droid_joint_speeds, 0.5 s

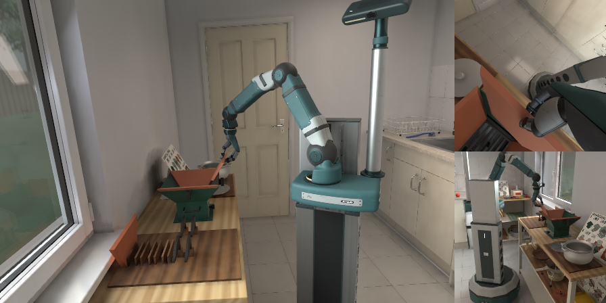R joints 106 22 101 54 136, -71 -512 295, 27 -57 -77, -39 67 -63, 6, tips 16 36 124, 20 57 125, 4 56 125. Torso joints 704. Base. Camera 1157 203 668, -85 -48 -23, -48 88 -6

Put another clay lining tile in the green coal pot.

[-0.03, 0.16, 0.13, -0.43, -0.13, 1.00, -0.003, 0.000, 0.000, 0.000, 0.000, 0.000, 0.000, 0.000, 0.000, 0.000, 0.000, 0.000, 0.000]
